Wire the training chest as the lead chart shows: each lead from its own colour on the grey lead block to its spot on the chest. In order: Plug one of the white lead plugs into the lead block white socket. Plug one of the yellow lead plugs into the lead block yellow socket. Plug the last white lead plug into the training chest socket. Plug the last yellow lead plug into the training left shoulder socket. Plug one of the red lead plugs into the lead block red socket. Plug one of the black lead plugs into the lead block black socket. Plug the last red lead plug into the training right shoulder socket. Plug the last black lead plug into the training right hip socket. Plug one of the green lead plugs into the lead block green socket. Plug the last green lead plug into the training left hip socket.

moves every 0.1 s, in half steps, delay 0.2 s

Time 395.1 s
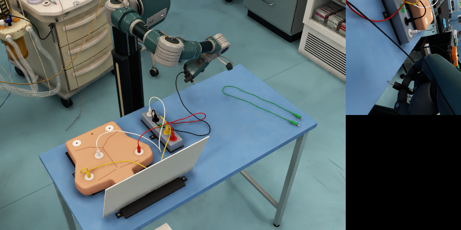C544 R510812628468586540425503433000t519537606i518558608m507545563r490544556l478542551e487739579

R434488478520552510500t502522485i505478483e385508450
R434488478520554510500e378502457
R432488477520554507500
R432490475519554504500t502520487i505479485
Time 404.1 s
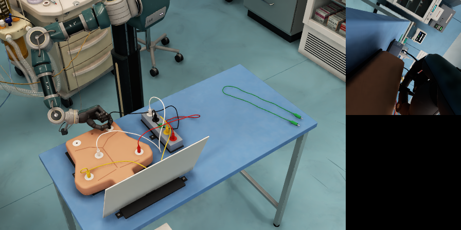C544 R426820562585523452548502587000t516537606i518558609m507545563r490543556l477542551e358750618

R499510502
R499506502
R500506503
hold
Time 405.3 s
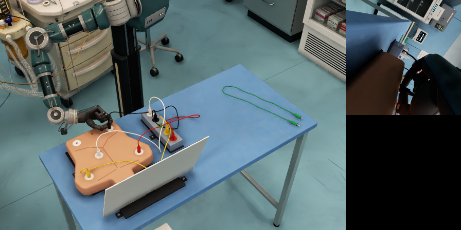C544 R426821562584524452549502587002t516536607i518560609m507545563r490543556l477542551e357752621

R496496505i499506499m500499506r500499503l500499502
R491492508t501496499i500503499m500500507r500498507l500499504
R486484512t501499499m500500506r500500504l500499503
R479466515m500500505r500499503l501498505
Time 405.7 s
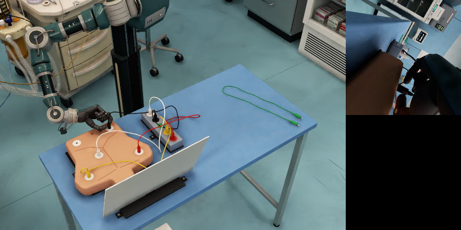C544 R425820563584524452549503587011t517529607i517566608m507544567r490542558l478541553e357752622

R474446518m500500504r500500502
R474422518501500498500l501499503
R478406516r500500502
R484396511501500498500r500500502l501500501e488452540
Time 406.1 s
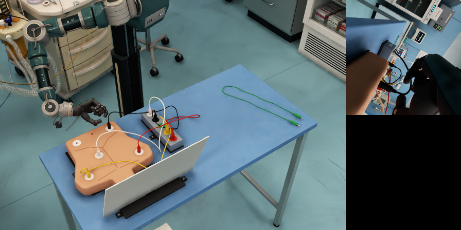C544 R420812566584524452549503587011t517529606i518566608m507544573r490541563l478539558e354747626

R488392509501500498500e490454540
R492392507r500499501l500500501e493458537
R495396506501500498500r500499501
R498418506502500497500
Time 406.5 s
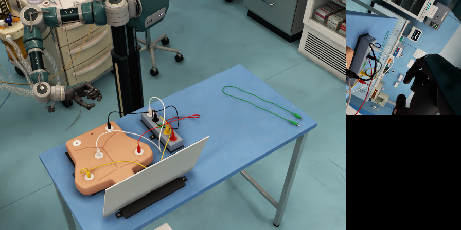C544 R417790568584524452549501587011t517529606i518566608m507544574r490541565l479539559e352736636

R499446504
R500474500
hold
hold
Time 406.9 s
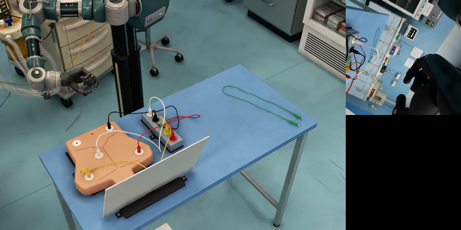C544 R416775569584524452549500587011t517529606i518566608m507544574r490540566l479539560e351729642

hold
R504500501
hold
R506500499
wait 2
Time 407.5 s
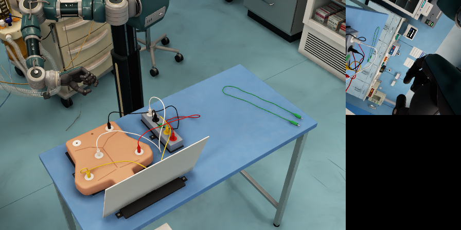C544 R416775568585523452549500587011t517529606i518566608m507544574r490540566l479539560e351728642

R504500501
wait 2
B500503503
B502511513
B505524528
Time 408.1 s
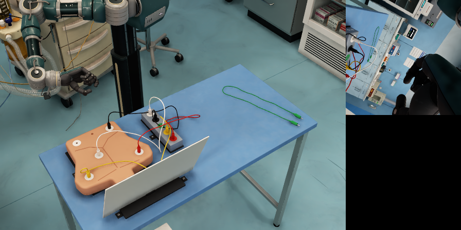C544 R416775568585523452549500587011t517529606i518566608m507544574r490540566l479539560e351729642

B508537544
B510548557
B512557567
B512563573
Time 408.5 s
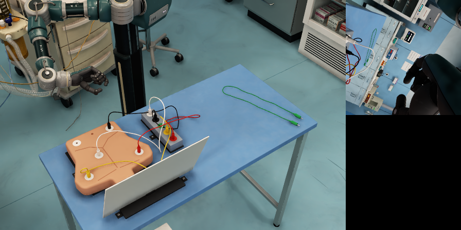C544 R430775571588523458543499590011t517529606i518566608m507544574r490540566l479539560e361728640

B512566576
B511565577
R499500502 B511562574
B510557568
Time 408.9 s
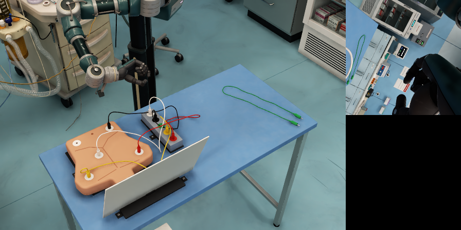C544 R475775586594523477524500597011t517529606i518566608m507544574r490540566l479539560e392728639

B509549558
B507538546
B505526532
B503513517
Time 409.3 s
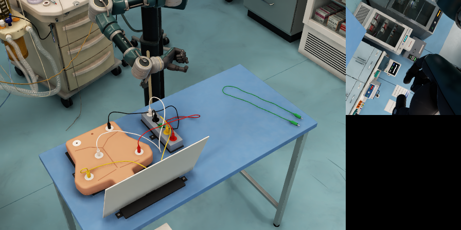C544 R514775608597524496504500600011t517529606i518566608m507544574r490540566l479539560e422729644

hold
hold
hold
hold
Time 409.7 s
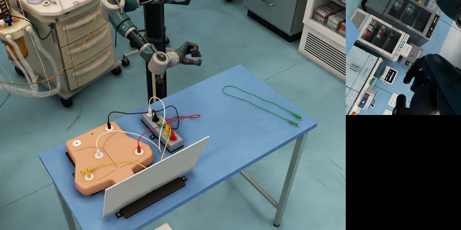C544 R524775616597523502498500600011t517529606i518566608m507544574r490540566l479539560e431729646

hold
hold
hold
hold
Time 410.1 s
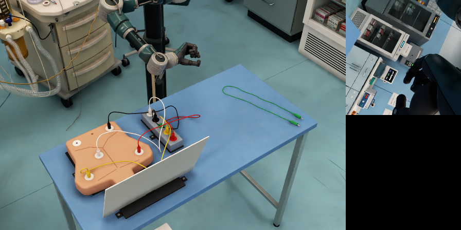C544 R523775616597523502499500600011t517529606i518566608m507544574r490540566l479539560e430728646

hold
R503504502
R503516502e502518497
R503534502e502538497
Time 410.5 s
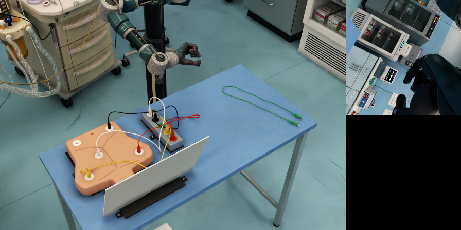C544 R523775616597523502498500600011t517529606i518566608m507544574r490540566l479539560e430729646

R502548501e501552498
R502556501e502554497
R500558503e504554495
R503554502e504552495
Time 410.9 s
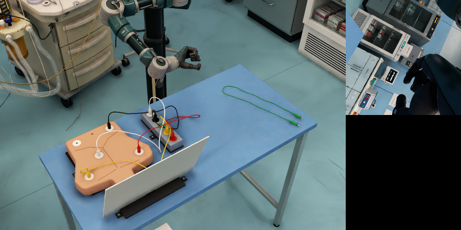C544 R524781616597523502498500600011t517529606i518566608m507544574r490540566l479539560e431735646

R503550502e502552497
R503546502e502550497
R502536501e500546500
R502518501e500530500
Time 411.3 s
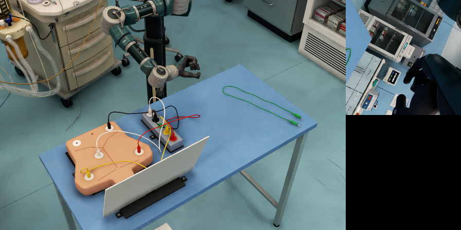C544 R524793616597523502498500600011t517529606i518566608m507544574r490540566l479539560e431745646

hold
hold
hold
hold
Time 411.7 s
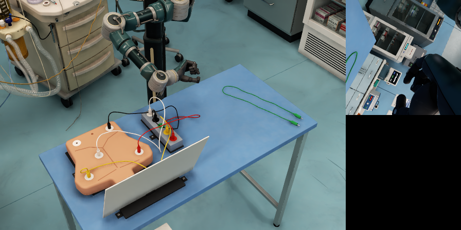C544 R523798616597523502498500600011t517529606i518566608m507544574r490540566l479539560e430751646

R507502500500500503500
R527506497499498512500
R553512492496496522500
R585518486495490534500
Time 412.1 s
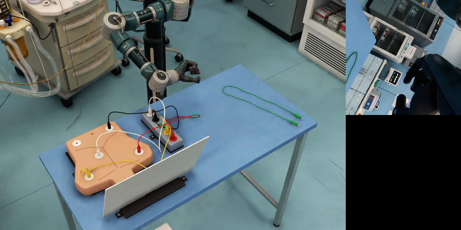C544 R524798616597525502498499600011t517529606i518566608m507544574r490540566l479539560e431751646

R607522482495484544500
R616524481493480547500
R613524482490476547500e628502408
R605524483488470543500e631524420
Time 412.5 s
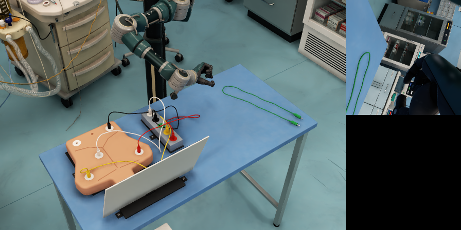C544 R541803612587548509489501599011t517529606i518566608m507544574r490540566l479539560e443746632

R600522482486466539500e641542430
R595520483483464537500
R590520487482462534500
R586520489481460533500
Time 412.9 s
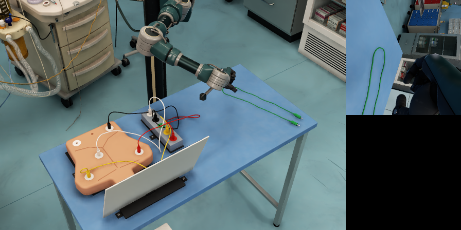C544 R562809608565573521467502594011t517529606i518566608m507544574r490540566l479539560e470749615

R581520488479458529500
R578518488477458525500e657534506
R573516489476456522500e651520522
R565514493476458519500e637504529
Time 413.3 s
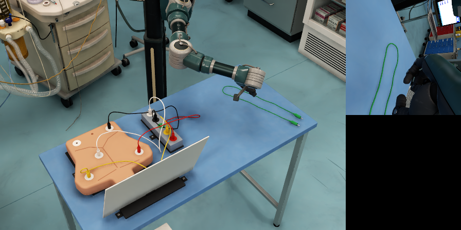C544 R579814605540588526440503580011t517529606i518566608m507544574r490540566l479539560e501762609

R556516494478460516500e623482536
R556514492478458513500e620464546
R557512490476456512500e624464557
R559512491472452511500
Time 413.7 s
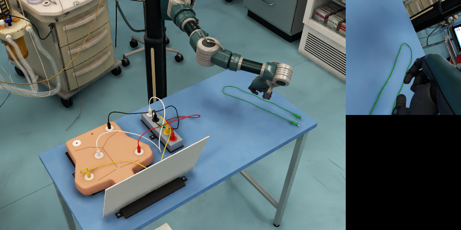C544 R591819603520596521419504559011t517529606i518566608m507544574r490540566l479539560e529763614

R557512490471452509500
R555514493474450505500
R552516494475450504500
R552516494473450503500
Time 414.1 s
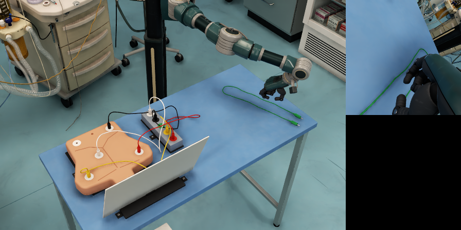C544 R604822600507599509404505529011t517529606i518566608m507544574r490540566l479539560e552758626

R549518494474450501500
R548518496477450498500
R545518493476450495500
R545518493478450493500
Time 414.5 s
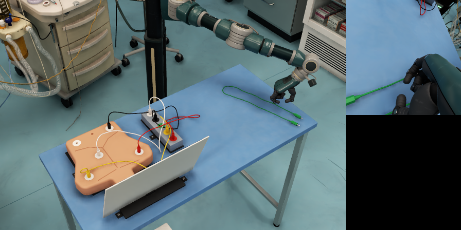C544 R615825597505600494400504492011t517529606i518566608m507544574r490540566l479539560e564760637

R544518495479450492500
R544518495480450490500
R542518494481450489500
R534518495486456489500
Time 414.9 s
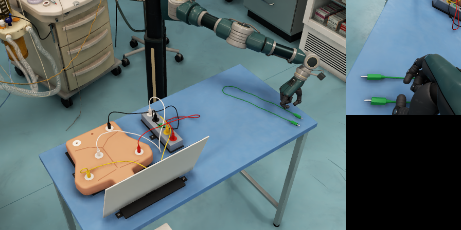C544 R625829595514597482410505457011t517529606i518566608m507544574r490540566l479539560e565759638

R524518498490466490500
R513512500493480492500
hold
hold
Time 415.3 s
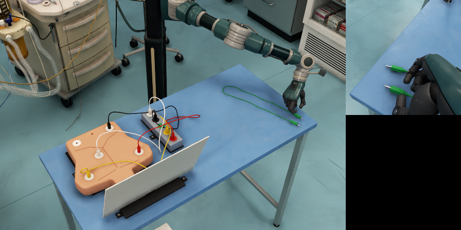C544 R632833593526594479426505433011t517529606i518566608m507544574r490540566l479539560e562758635

R498498503
hold
R493508500
R484522495
R480532493
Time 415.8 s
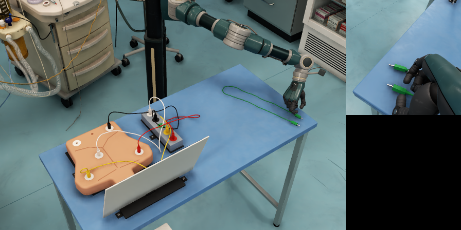C544 R633834593527594478427505432011t517529606i518566608m507544574r490540566l479539560e562758634

R488532496
R496524502
R499520504
R498512503
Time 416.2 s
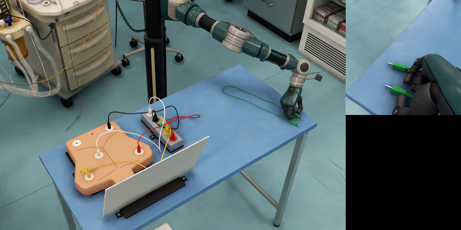C544 R630840591527594478427505432011t517529606i518566608m507544574r490540566l479539560e560761633

hold
Ri499501502
hold
Ri499502503
R499506504t500505500i500497502
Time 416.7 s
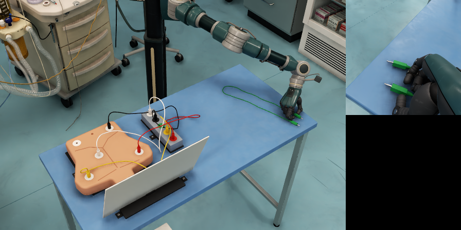C544 R630841591527594478427505432010t517529606i518564606m507544574r490540566l479539560e561762634

R499504504
R501502506
R501502506t500502500i500497501
Rt500502500i500496501
R498500506
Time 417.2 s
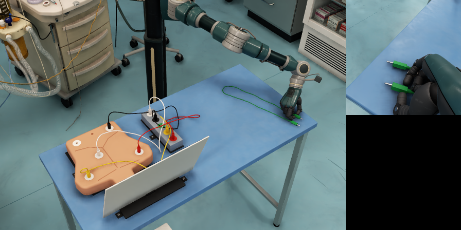C544 R630841591527594478427505432005t517533606i518562607m507544574r490540566l479539560e561762634

Rt500498500i500501501
Rt501508495i501493496m500500498r500500498l500500498
Rt502517489i503485490m500500497r500500497l501500497
Rt503522486i504481487
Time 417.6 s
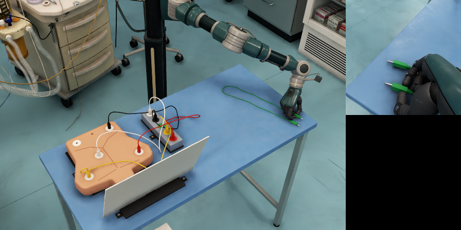C544 R630841592527594478427505432003t517533607i518559607m507544574r490540566l479539560e561762634

Ri504482489m500500497r500500497l501501497
R499498502500500500500t503521487i503481489m500500497r500500497
Rt502517490i503484492m500500497l501500498
Rm500500497r500500497l500500498
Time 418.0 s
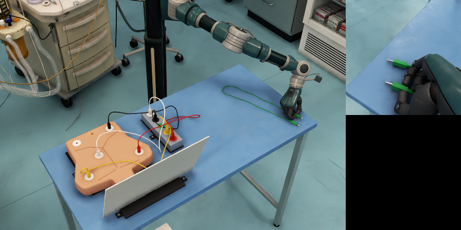C544 R630841592527594478427505432000t518536605i519558606m507544571r490540563l479539557e561762634

Rt502519488i504482489m500500497l500500498
Rt503521486i505480487m500500497r500501497l500500498
Rm500500497l500501498
R498496503m500500497
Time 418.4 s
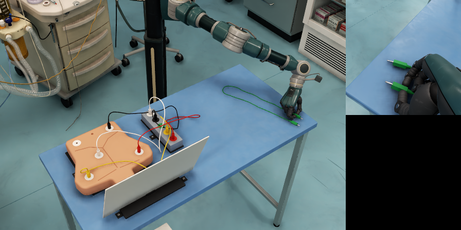C544 R630841592527594478427505432000t518536606i519558607m507544567r491540559l479540554e561762634

R498486503m500501498r499501499
R488468499502498501500
R472446497502498504500t502517490i504484489m500501499r499501498l500501499
R446436492504494505500t501512493i503487492m500501498r500501498l500501498
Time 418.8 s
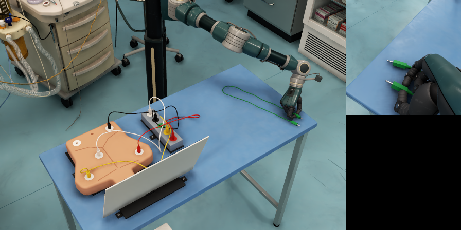C544 R631840592527594479427505432000t518536606i518558607m507544563r490541557l479541552e561761634

R417434488507492508500t500508495i502491494
R396442483510490510500t500510495i502490494m500500499r500502499l500501499
R391450482510490513500t501512493i503488492m500500501
R389458482512488514500t501515492i503486491l500500501
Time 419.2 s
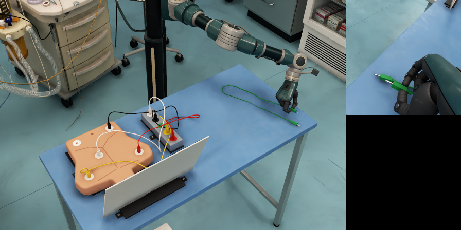C544 R621829590524595482429505429001t518536606i518558607m507546561r490542555l478542550e549752624

R389462482512488514500t502517490i504484489
R386466483512488514500t502519488i504482487
R387468481509488514500t502521486i505480485m500499500
R385470480509488514500
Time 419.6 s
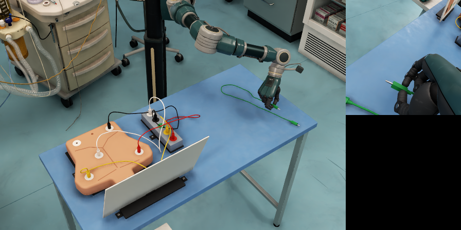C544 R598820587517598492435505424001t518536606i518558607m507546562r490543555l478542551e527747613

R385472480509488514500t502523486i505479484
R386474483509490514500
R386476483508490516500
R384476482508488516500
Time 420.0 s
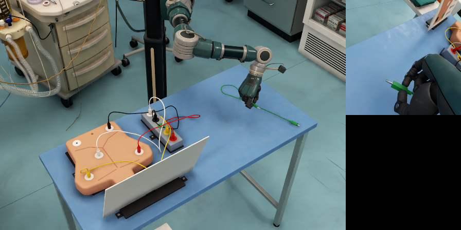C544 R574814583508600501441505419000t518536606i518558607m507545562r490543555l478542551e503751609

R384478482508488516500e408550517
R386480483508488516500
R386482483508488516500e419534525
R384482482507488518500e420510528
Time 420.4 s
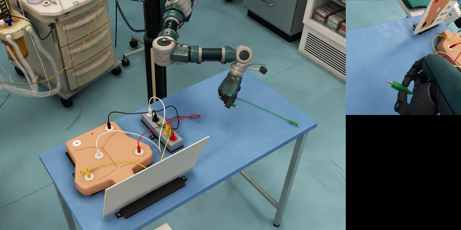C544 R550809579497600507447505415000t518537606i518558608m507545562r490543555l478542551e483760611

R384482482507488518500e420492531
R386482483507488518500t502522486i505478483e423478533
R386482483507488518500e423464537
R387484481505488516500e426452540
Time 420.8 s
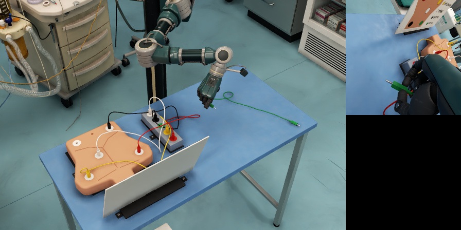C544 R526805576485598513454505411000t518537606i518558608m507545562r490543555l478542551e465764617

R386484483505488516500
R386486483505488516500e440430548
R387486481505488516500e446426550
R402486485504490515500t502519488i505479484
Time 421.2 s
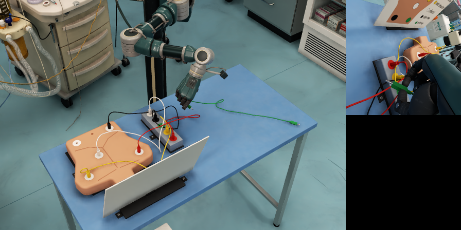C544 R502801572472595516462504408000t518537606i519558608m507545562r490543555l478542551e450756625

R428490489502492511500t502520487i505478483
R458496494t502521486i505478482
R484498498500498503500t501517490i504481486
Rt500513493i503484489m500501499r500501499l500501499
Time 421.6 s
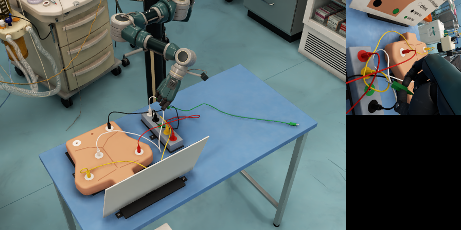C544 R481799569462591516468504405000t518537606i518558608m507545562r490543555l478542551e441745635

Rt499509496i502488492
hold
Rr500499500l501499500
hold
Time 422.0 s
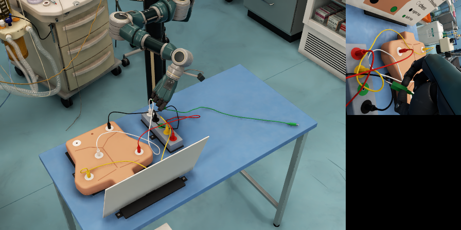C544 R479798568461591516469504405000t518536607i519558608m507546562r490544555l477543550e440744636

Rt501510495m500499501r500499501l501499501
hold
hold
R503486502503502510500
